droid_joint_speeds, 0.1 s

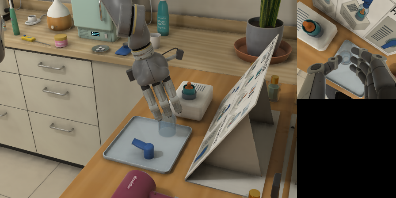R joints -44 74 -61 122 97 55 0, 571 -104 94, 31 -12 -94, -20 -98 6, 22, tips 0 -24 176, 30 22 178, 0 22 178, -30 22 178. Torso joints 895. Camera 228 -999 690, 26 82 -51, 95 -32 -3

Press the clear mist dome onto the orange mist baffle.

[0.01, 0.01, 0.01, -0.01, 0.01, 0.00, -0.01, 0.86, 0.000, 0.004, 0.009, 0.000, -0.019, 0.005, 0.000, -0.018, 0.005, 0.000, -0.019, 0.005, 0.000]
